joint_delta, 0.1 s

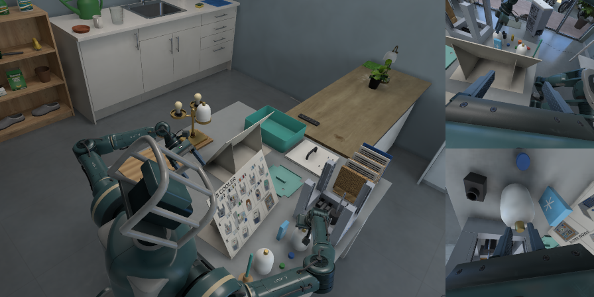R joints 90 27 -111 60 104 -46 -4, 665 -172 110, 36 25 -90, -55 83 1, 32. L joints 67 85 -59 111 -43 67 -60, 400 253 309, 14 -81 -57, -99 -17 0, 99. Torso joints 367. Base. Camera -220 -442 1193, 58 51 -63, 71 -70 8

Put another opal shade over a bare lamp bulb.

R501501499503498501503468 L500500500500500500500460 B500500500
